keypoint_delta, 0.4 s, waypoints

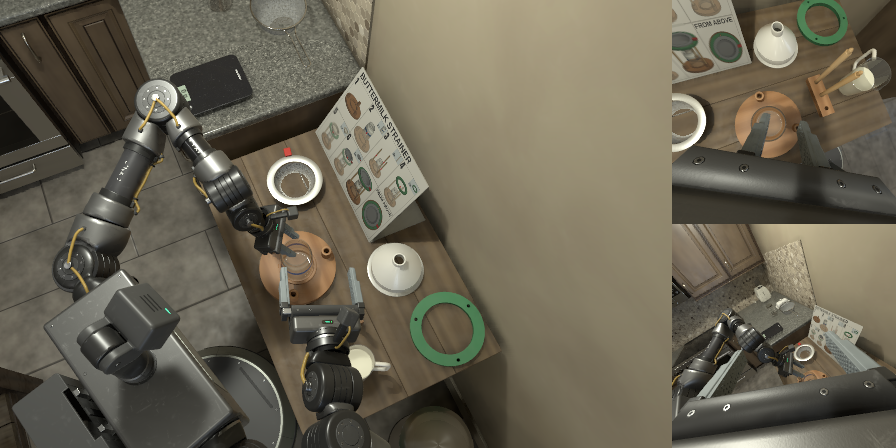R -5 946 297, -11 29 95, 98 18 6, 110. L -74 1333 501, 49 87 -6, -13 0 -99, 39. Base. Camera 1592, 3 92 39, 100 -3 0

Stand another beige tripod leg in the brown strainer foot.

R500500500 L577527351511496506501496516 B500500500
